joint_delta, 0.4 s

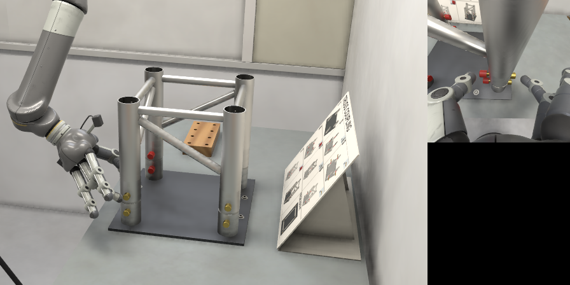R joints -32 82 -25 127 33 -84 150, 561 -31 108, 80 -6 -60, -7 -100 1, 97, tips 0 -61 176, 30 125 157, 0 59 178, -30 123 158. Torso joints 979. Base. Camera 872 -1245 775, -7 91 -41, 99 9 4

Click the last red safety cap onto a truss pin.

R509506499470485526486501t500500500i500500501m500500500r500501499 B500500500
